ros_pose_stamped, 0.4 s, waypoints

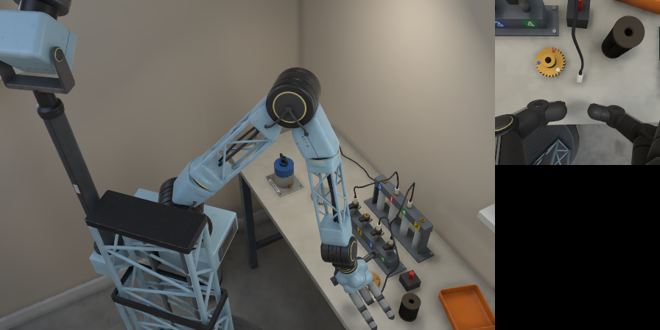R 159 -530 108, 22 -25 -94, -73 -69 1, 27, tips 0 -27 158, 30 124 157, 0 24 160, -30 124 157. Base. Camera -743 -604 1523, 65 31 -70, 36 -93 -7
pose: {position: {x: 0.1591, y: -0.5300, z: 0.1081}, orientation: {x: 0.906, y: -0.389, z: 0.152, w: 0.071}}
gripper: {position: 0.0274}
thumb: {thumb_x: 0.0000, thumb_y: -0.0266, thumb_z: 0.1577}
index: {index_x: 0.0303, index_y: 0.1244, index_z: 0.1572}
middle: {middle_x: 0.0000, middle_y: 0.0241, middle_z: 0.1598}
ring: {ring_x: -0.0303, ring_y: 0.1245, ring_z: 0.1567}
base: {forward: 0.0000, left: 0.0000, turn_left: 0.000}

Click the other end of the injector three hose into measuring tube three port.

pose: {position: {x: 0.1906, y: -0.5755, z: 0.0139}, orientation: {x: 0.895, y: -0.424, z: 0.125, w: 0.059}}
gripper: {position: 0.0271}
thumb: {thumb_x: 0.0000, thumb_y: -0.0268, thumb_z: 0.1579}
index: {index_x: 0.0303, index_y: 0.1241, index_z: 0.1576}
middle: {middle_x: 0.0000, middle_y: 0.0249, middle_z: 0.1602}
base: {forward: 0.0001, left: 0.0000, turn_left: 0.000}
